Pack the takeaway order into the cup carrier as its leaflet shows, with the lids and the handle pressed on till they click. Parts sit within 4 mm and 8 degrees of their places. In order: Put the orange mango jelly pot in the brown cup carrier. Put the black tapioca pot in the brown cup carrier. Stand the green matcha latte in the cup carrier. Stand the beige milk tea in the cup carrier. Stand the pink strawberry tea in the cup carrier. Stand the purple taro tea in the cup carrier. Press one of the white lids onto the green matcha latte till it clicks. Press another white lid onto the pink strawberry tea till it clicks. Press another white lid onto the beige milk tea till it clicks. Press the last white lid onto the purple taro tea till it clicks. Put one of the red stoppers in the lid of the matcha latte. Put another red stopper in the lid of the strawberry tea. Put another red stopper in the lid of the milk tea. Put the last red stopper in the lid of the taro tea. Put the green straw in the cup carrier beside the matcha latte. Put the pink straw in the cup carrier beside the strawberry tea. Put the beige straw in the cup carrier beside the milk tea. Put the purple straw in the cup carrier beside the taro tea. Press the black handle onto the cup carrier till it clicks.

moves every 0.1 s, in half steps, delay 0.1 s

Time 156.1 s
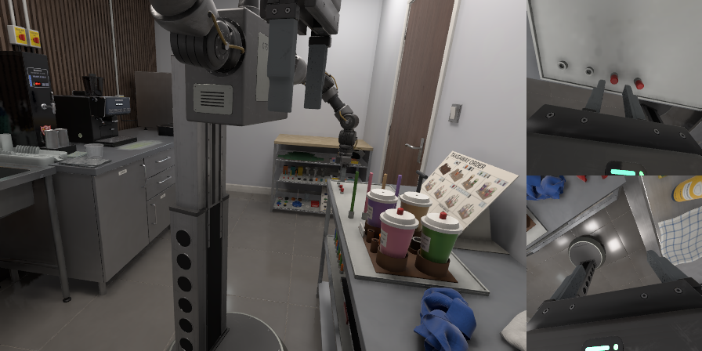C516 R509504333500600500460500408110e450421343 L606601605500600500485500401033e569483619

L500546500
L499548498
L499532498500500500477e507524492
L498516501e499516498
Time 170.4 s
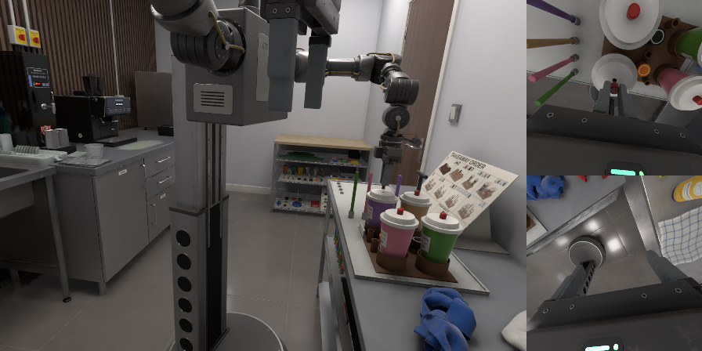C516 R510504333500600500460500408110e450421343 L604567482500600500485500401015e612472536

hold
hold
L501506502
L500512500
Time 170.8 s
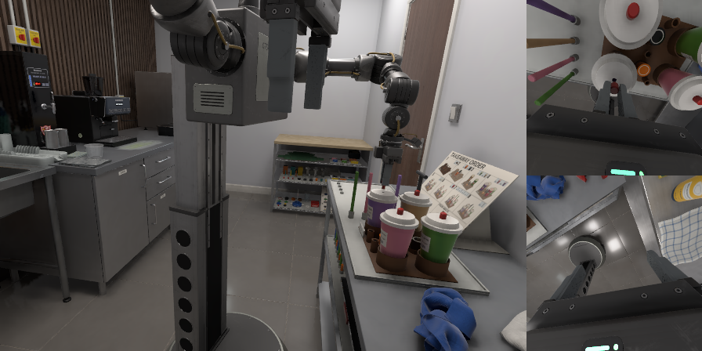C516 R510504333500600500460500408110e450421343 L604567482500600500485500401015e612472536

L500518500
L500520500
L500520500
L500518500
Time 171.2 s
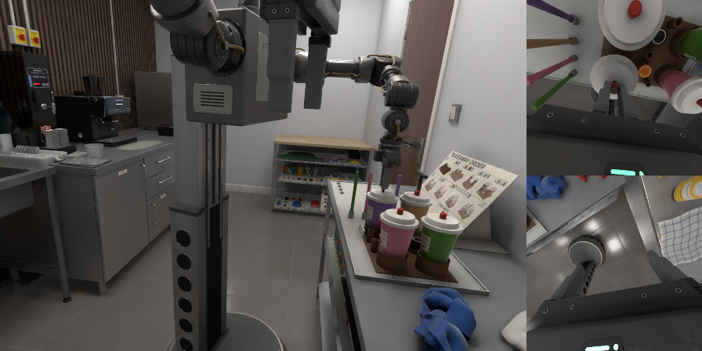C516 R509504333500600500460500408110e450421343 L605571482500600500485500401015e612474535

L500512500
L500508500
hold
hold
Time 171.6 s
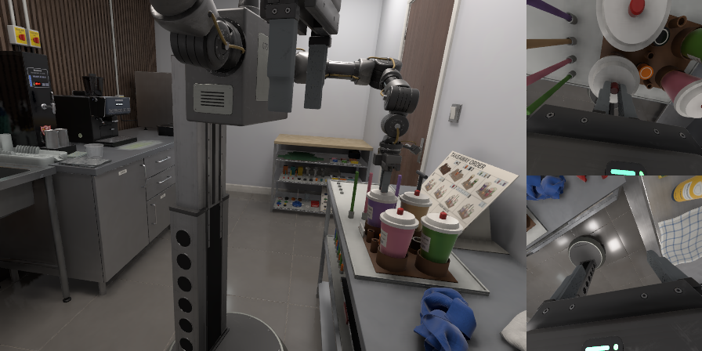C516 R510504333500600500460500408110e450421343 L605573481500600500485500401015e612476535

hold
L501502502500500500518
hold
hold
hold
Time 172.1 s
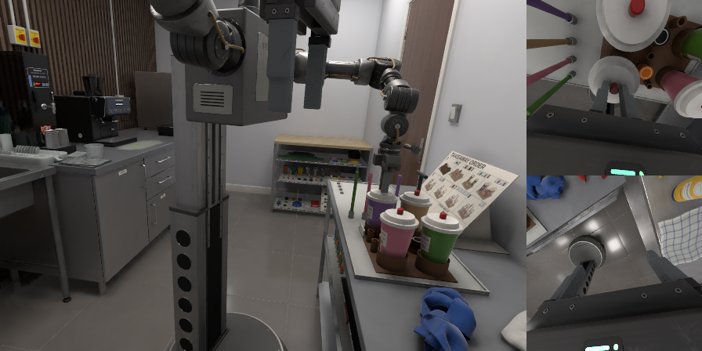C516 R509504333500600500460500408110e450421343 L605574482500600500485500401033e612476535

L498496501
L497474504
L496450509
L488440536
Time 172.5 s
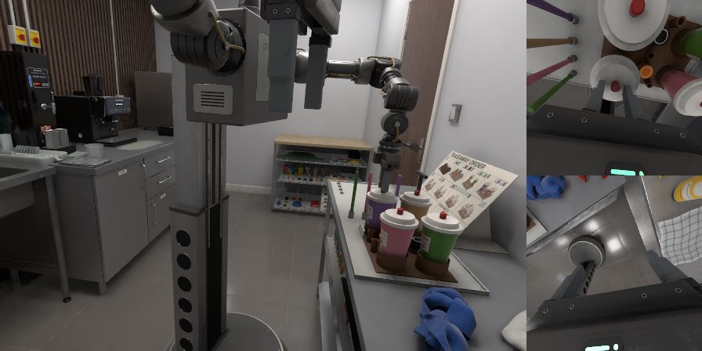C516 R510504333500600500460500408110e450421343 L604570482500600500485500401033e612475535

L477448567501500502503e498458564
L471464590e495468589
L470476600e490480596
L470486600500500500495e486488596
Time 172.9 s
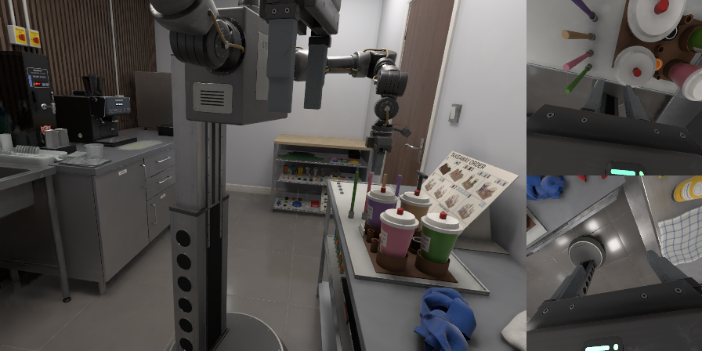C516 R509504333500600500460500408110e450421343 L600561496500600500485500401036e611467547

L472488592
L474498579
L478504561
L486512537
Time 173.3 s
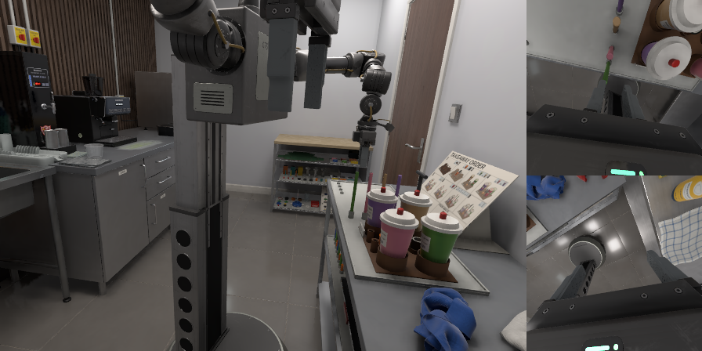C516 R509504333500600500460500408110e450421343 L594559514501600500485500401031e608466566

L495516516
L500512504
L500506500
hold
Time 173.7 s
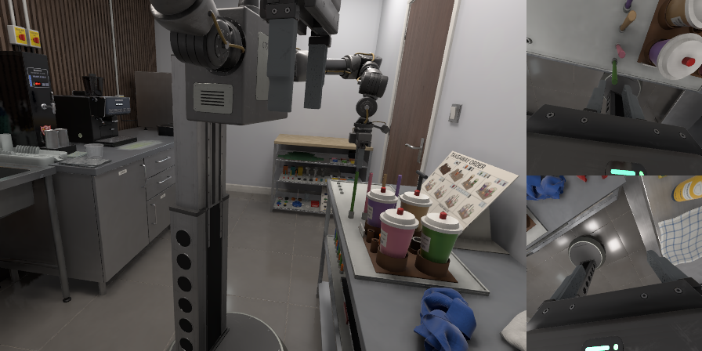C516 R510504333500600500460500408110e450421343 L593562517500600500485500401031e607468571

hold
hold
L500520500
L500540500
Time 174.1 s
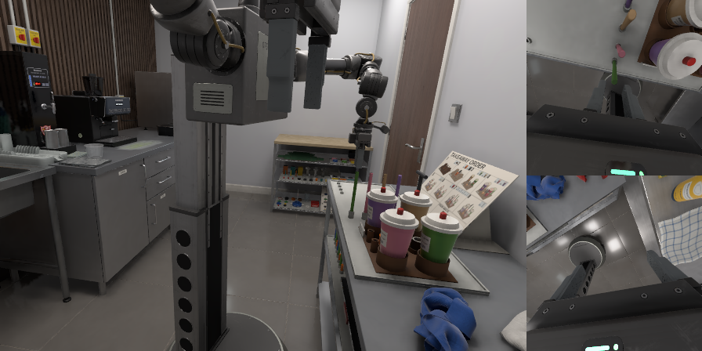C516 R509504333500600500460500408110e450421343 L593562517500600500485500401031e607468571

L500548500
L500544500
L500532500
L500520500500500500477
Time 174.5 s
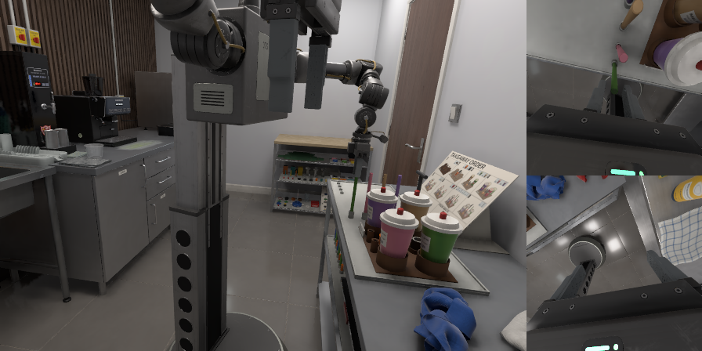C516 R510504333500600500460500408110e450421343 L593571517500600500485500401031e607475569

L498510501
L500506500
L500502500
hold
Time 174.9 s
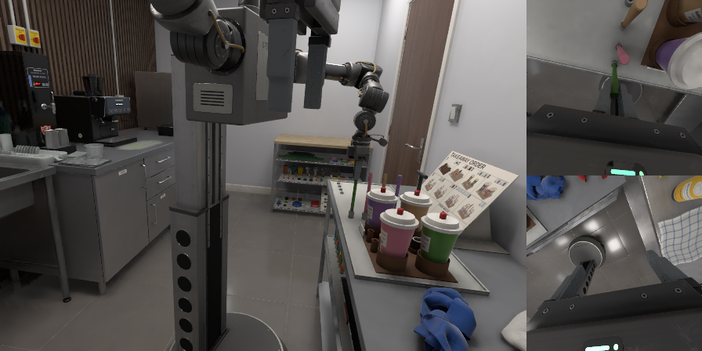C516 R509504333500600500460500408110e450421343 L593574517500600500485500401012e607477569

hold
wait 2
L500472500
Re500502500 L501442497e498454505
L506414490e499430503
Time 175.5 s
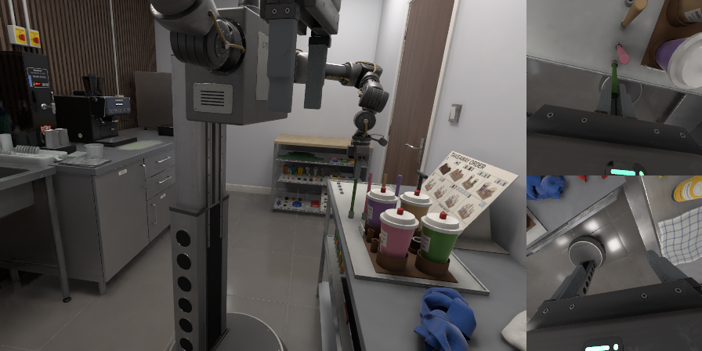C516 R510504333500600500460500408110e450421343 L593572517500600500485500401011e607476569

L510402481e498420492
L515396469e496406480
L520398462e493404474
L526404455e490412469
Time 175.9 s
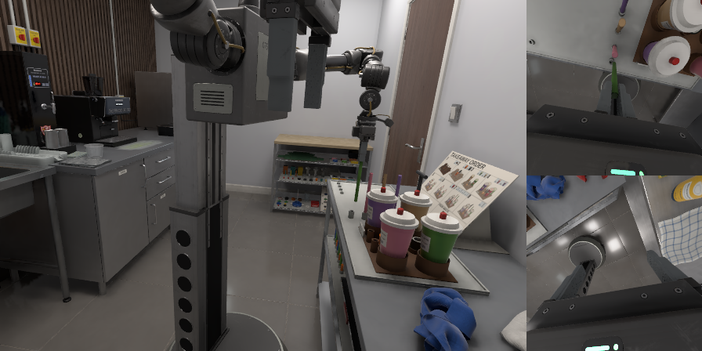C516 R509504333500600500460500408110e450421343 L595553514500600500485500401011e607460568

L532408445e486410457
L538420435e489422445
L544432425e494444433
L548452415e501468425
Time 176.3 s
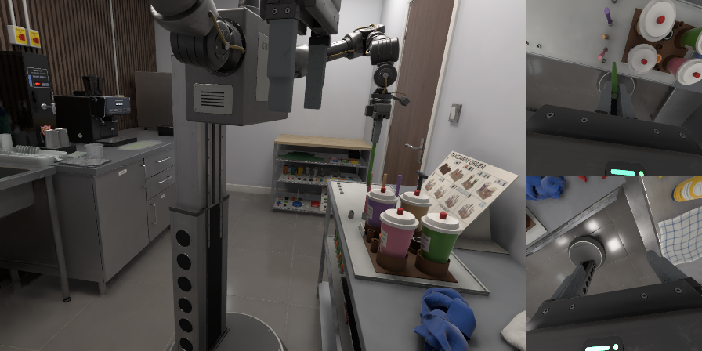C516 R509504333500600500460500408110e450421343 L601534503500600500485500401011e604442559

L553468408e503482417
L556484405e504492410
L556494402
L556504405
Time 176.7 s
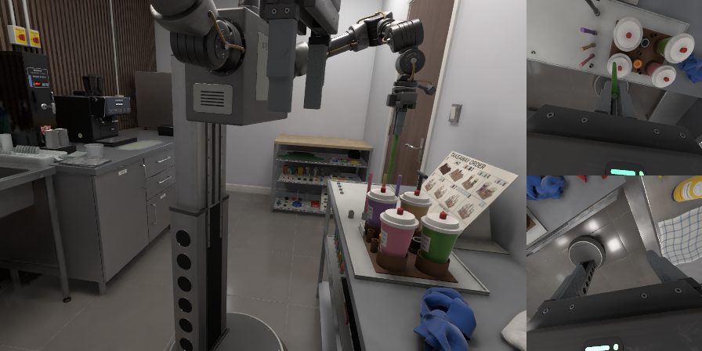C516 R509504333500600500460500408110e450421343 L612526484499600500485500401011e604437542

L556512405
L552526406
L552540411
L548560420
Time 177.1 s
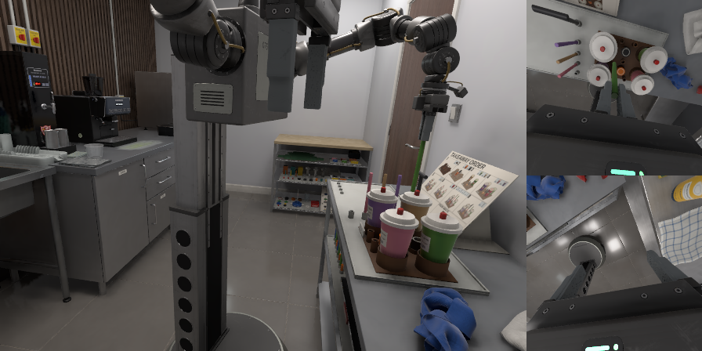C516 R509504333500600500460500408110e450421343 L623528465499600500485500401011e604441520

L544574429
L535586443
L528590455
L520584469
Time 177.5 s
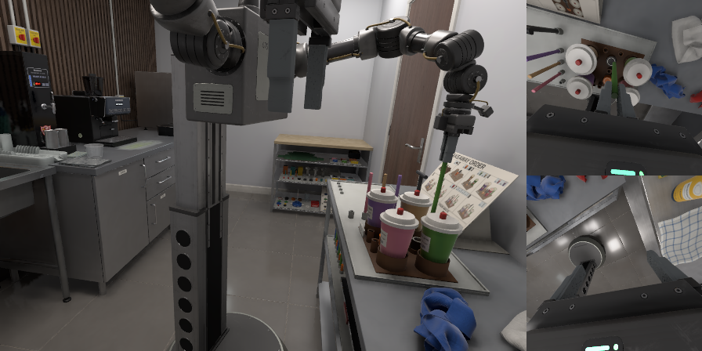C516 R510504332500600500460500408110e450421343 L631542449499600500485500401011e601454500

L513572482
L507554492
L502536499499500498500
L501518502
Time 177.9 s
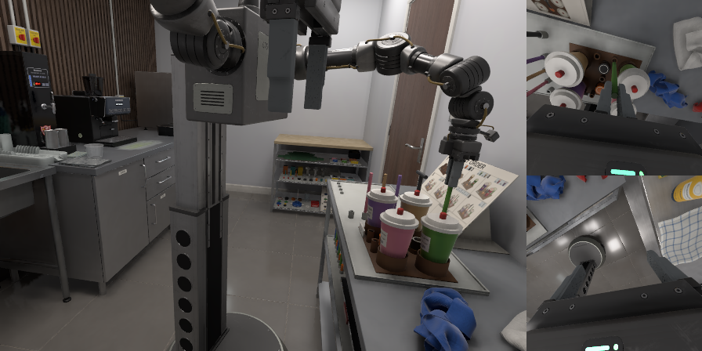C516 R510504332500600500460500408110e450421343 L634556444500600500485500401011e599466492

hold
hold
hold
hold
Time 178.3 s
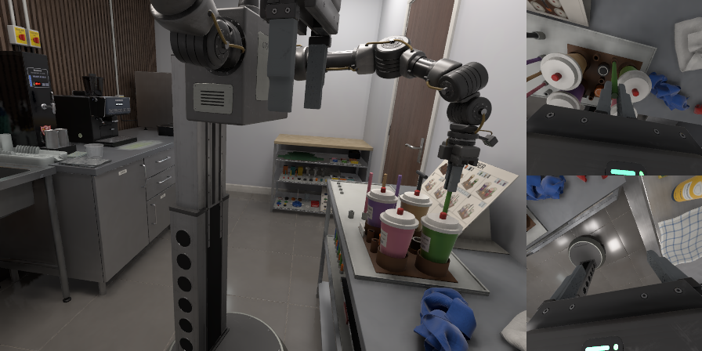C516 R509504333500600500460500408110e450421343 L634559445500600500485500401011e599468492

L500508500
L500516500
L500522500
L500522500
L500528500
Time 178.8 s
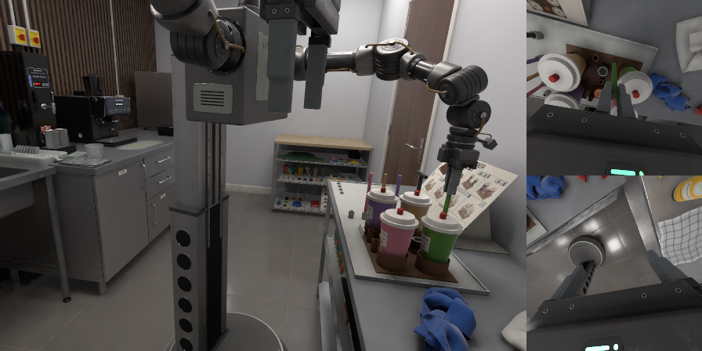C516 R509504333500600500460500408110e450421343 L634561444500600500485500401011e599470491

L501534502
L500536500
L501534502
L500528500
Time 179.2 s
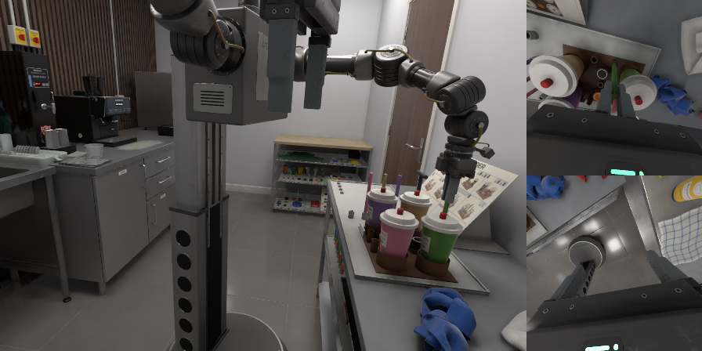C516 R509504333500600500460500408110e450421343 L634568445500600500485500401011e598475490

L500522500
L500510500
hold
hold
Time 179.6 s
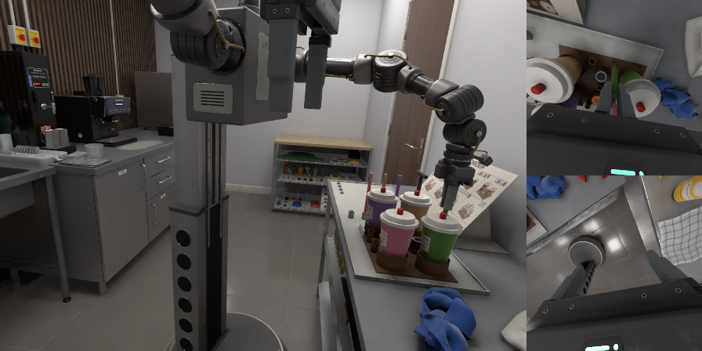C516 R509504333500600500460500408110e450421343 L635572444500600500485500401011e597478489

L498500501500500500519
hold
hold
hold
L501494502
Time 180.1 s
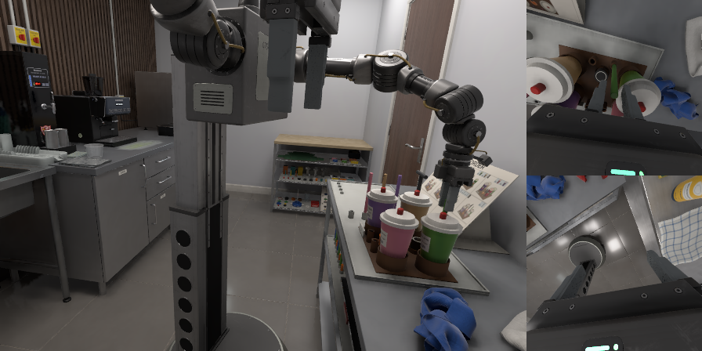C516 R510504333500600500460500408110e450421343 L634573444500600500485500401030e598478490

L501472502
L499446503
L496422509
L490416524
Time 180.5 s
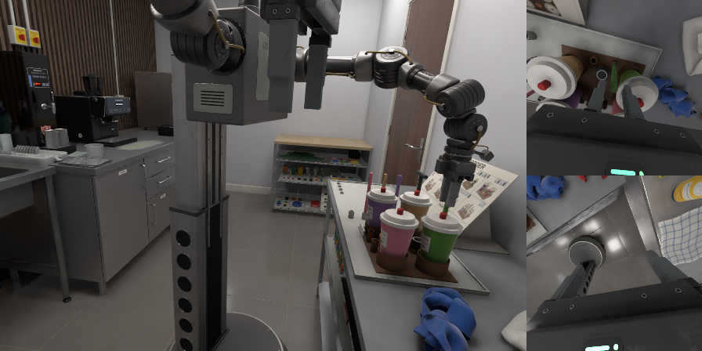C516 R510504333500600500460500408110e450421343 L635567445500600500485500401030e598474491

L477438555
L467468586
L462492602
L461502605
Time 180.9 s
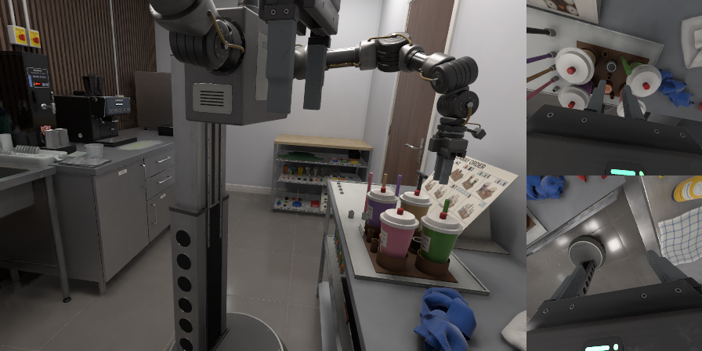C516 R509504332500600500460500408110e450421343 L630555454501600500485500401030e605462506

L460506603
L457508602
L456508601
L458508600
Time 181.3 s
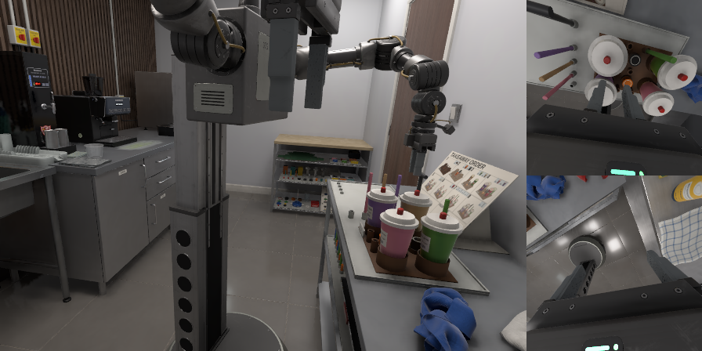C516 R510504333500600500460500408110e450421343 L622555476501600500485500401030e610459530

L460508603
L460510603
L461510600
L461510593
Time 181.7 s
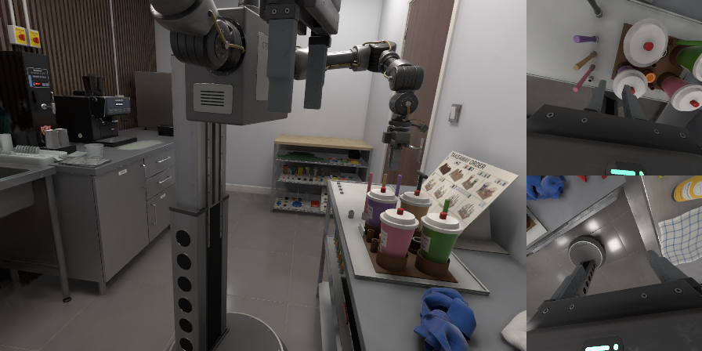C516 R510504333500600500460500408110e450421343 L614557496501600500485500401030e610460551

L467510579
L473512564
L485516540e491506534
L492520518
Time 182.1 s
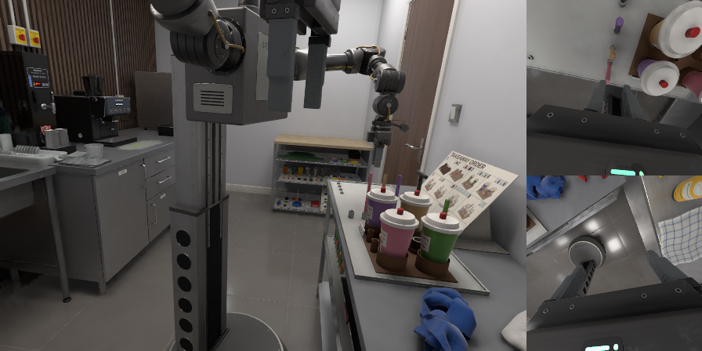C516 R509504333500600500460500408110e450421343 L607559513500600500485500401030e607462567

hold
hold
L502500499
hold
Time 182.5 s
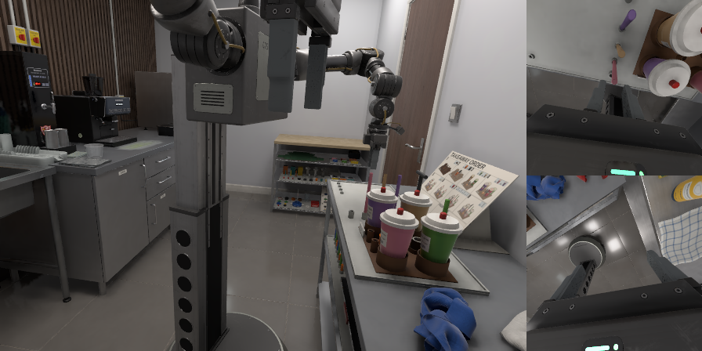C516 R510504333500600500460500408110e450421343 L606562515500600500485500401030e607463569

hold
hold
hold
L500520500
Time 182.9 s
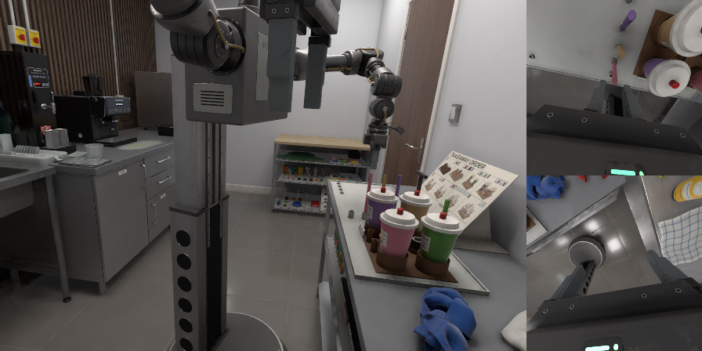C516 R509504333500600500460500408110e450421343 L606562515500600500485500401030e607463568

L500540500
L498548501
L500544500
L500532500
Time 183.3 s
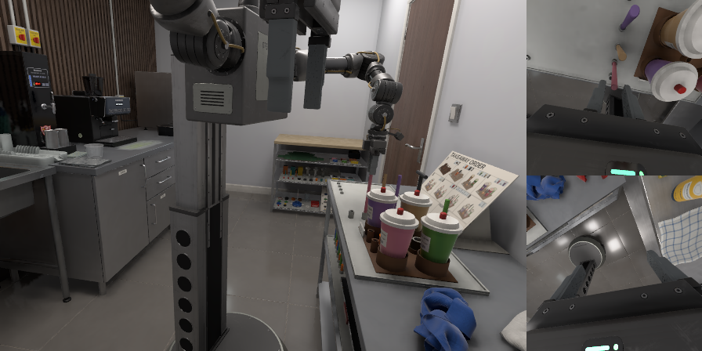C516 R509504333500600500460500408110e450421343 L606568515500600500485500401030e608468567

L498522501500500500477
L499510498
L499506498
L500502500
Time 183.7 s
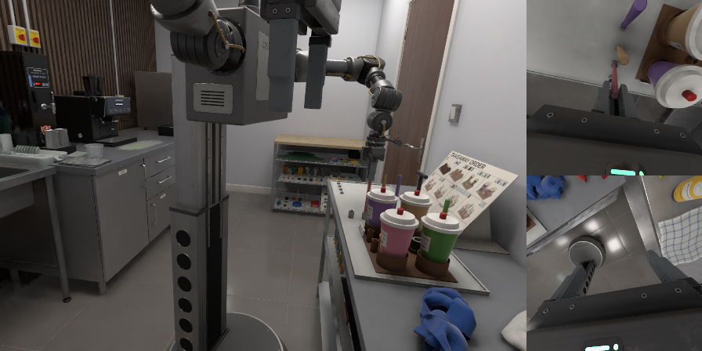C516 R510504333500600500460500408110e450421343 L606573515500600500485500401012e608471566

hold
hold
hold
hold
L500474500
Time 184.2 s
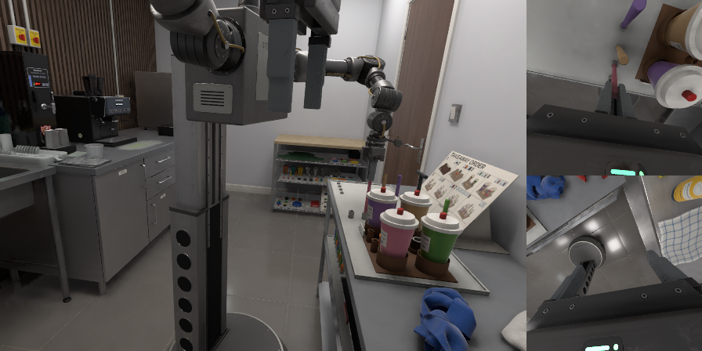C516 R509504333500600500460500408110e450421343 L606573515500600500485500401011e608471566

L499444498
L498414492e493438504
L493402483e493428495
L492394472e492422489
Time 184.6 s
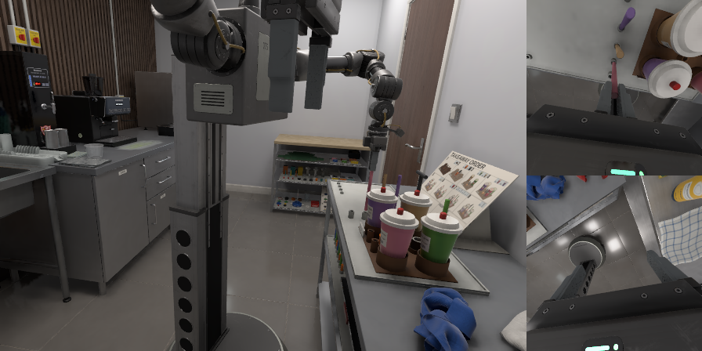C516 R510504333500600500460500408110e450421343 L606561514500600500485500401011e607465568

L492396464
L490400456
L489404449
L487414437
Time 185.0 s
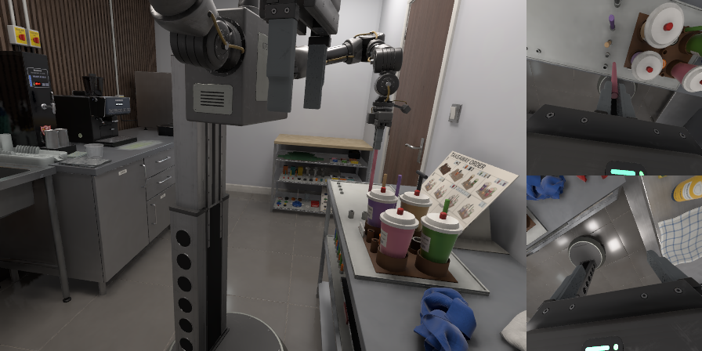C516 R509504333500600500460500408110e450421343 L604540506500600500485500401011e605450564

L482426424e488428431
L479446409e487432412
L477464401e489452404
L476486395e497482397
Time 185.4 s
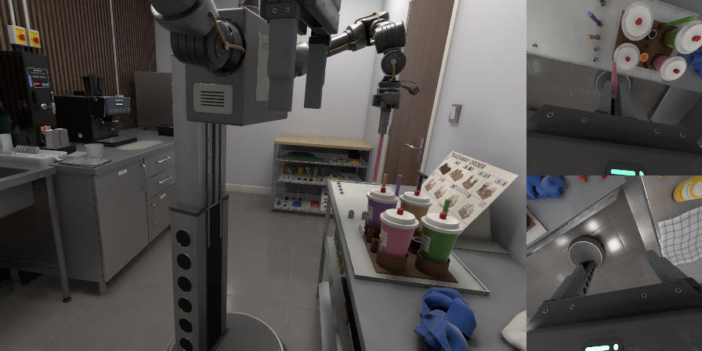C516 R509504333500600500460500408110e450421343 L599526488500600500485500401011e603434545

L476504392e498498394
L478528399
L480546407
L481564417
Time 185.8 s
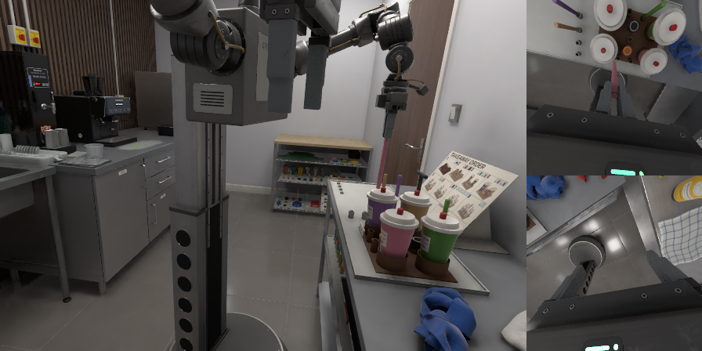C516 R509504333500600500460500408110e450421343 L595529469500600501485501401011e602435528

L482580428
L487588441
L490590456
L493582470
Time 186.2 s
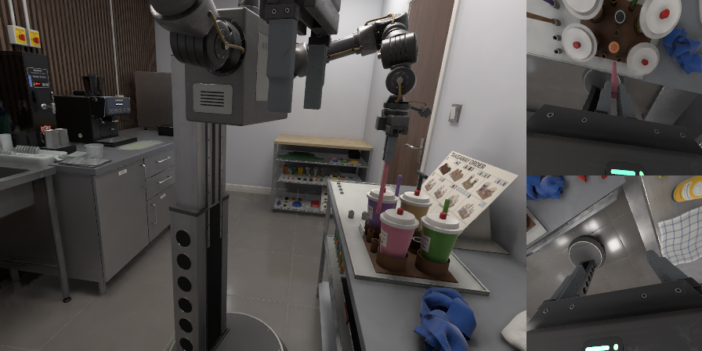C516 R509504332500600500460500408110e450421343 L592545455500600501485501401011e603446510

L495568482
L499548494
L500532500
hold
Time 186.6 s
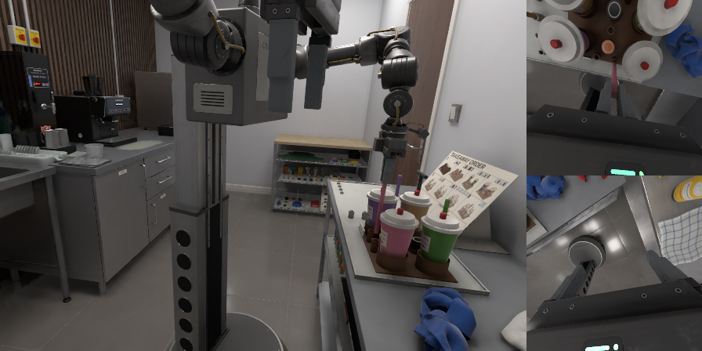C516 R510504333500600500460500408110e450421343 L591558451500600500485500401011e603458503

L500504500
hold
hold
L501510502
L501518502
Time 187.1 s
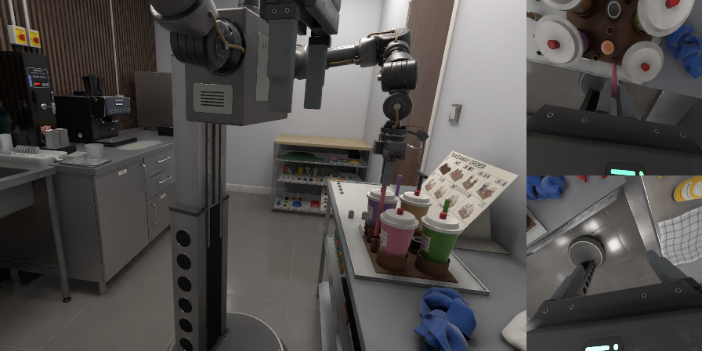C516 R509504333500600500460500408110e450421343 L591559451500600500485500401011e603459503

L501522502
L500522500
L500528500
L500532500
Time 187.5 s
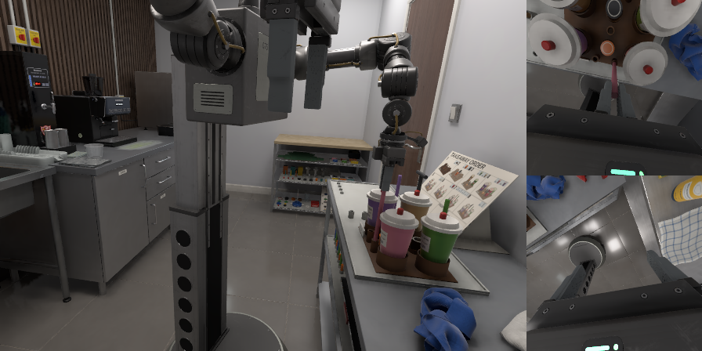C516 R510504333500600500460500408110e450421343 L591563451500600500485500401011e604462503

L500536500
L500534500
L500528500
L501520502
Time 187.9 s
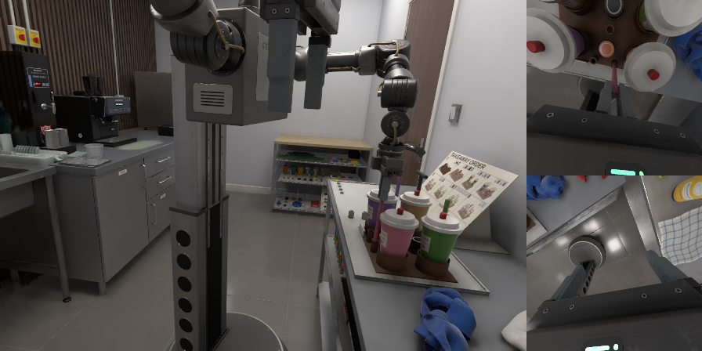C516 R510504333500600500460500408110e450421343 L591571451500600500485500401011e604469501

hold
hold
hold
L500500500500500500519
hold
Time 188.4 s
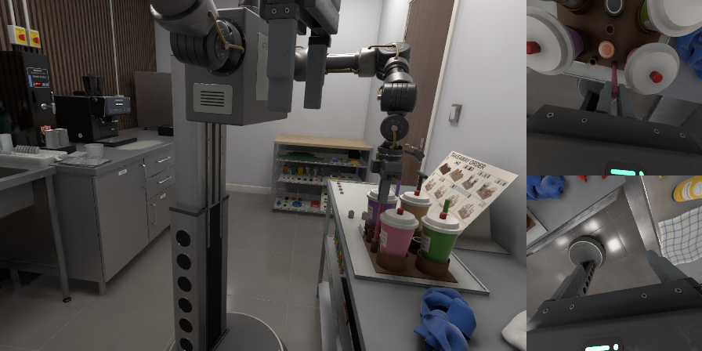C516 R509504333500600500460500408110e450421343 L591572451500600500485500401011e604470501

hold
hold
L498496501
L498472501
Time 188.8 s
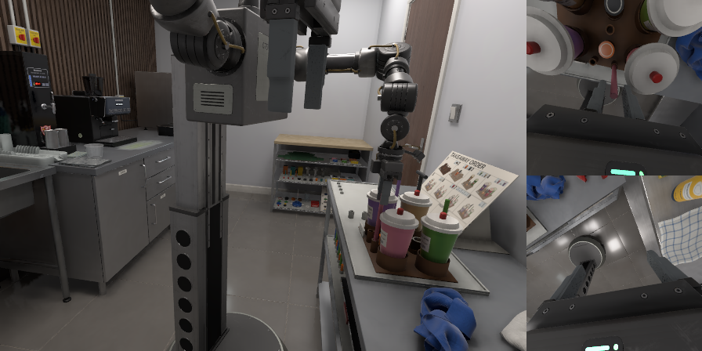C516 R510504333500600500460500408110e450421343 L591572451500600500485500401030e604470501

L501444502
L507422512
L513416529
L528440560
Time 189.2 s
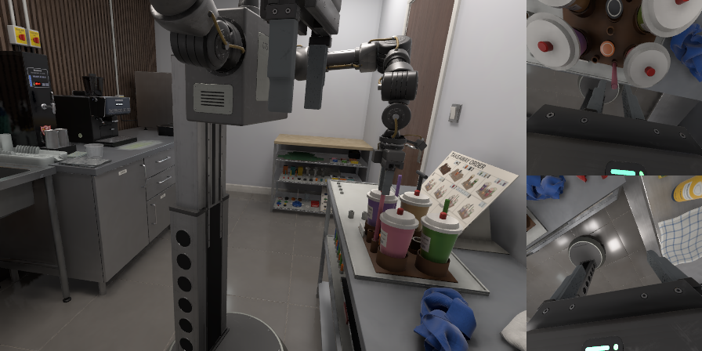C516 R510504332500600500460500408110e450421343 L591563452500600500485500401030e604463504

L537472587e522470588
L546498603e523486599
L547506604e520494601
L547508604e515500601
